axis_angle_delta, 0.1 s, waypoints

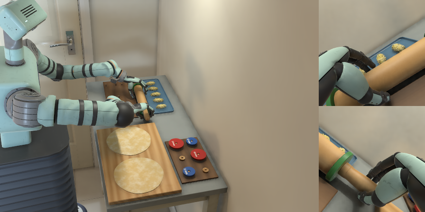R 551 23 31, 48 13 -87, 88 -9 47, 22, tips 13 18 104, 17 53 105, 3 52 105. L 567 208 36, 25 -35 -90, -95 10 -30, 51, tips 13 -6 104, 18 -71 105, 3 -70 105. Base. Camera 139 -1233 979, 29 78 -56, 94 -33 3

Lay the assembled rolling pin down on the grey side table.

right position: 0.0 0.0 0.1; gripper: 0.7; thumb: 0.1 1.4 -0.3; index: 0.0 -0.9 -0.3; middle: 0.0 -0.4 -0.2
left position: -0.6 2.2 3.1; rotation: -0.99 0.13 0.02 0.4; gripper: 4.9; thumb: 0.0 -0.1 0.0; index: 0.0 0.0 0.0; middle: 0.0 0.0 0.0
base: 0.0 -0.1 0.0
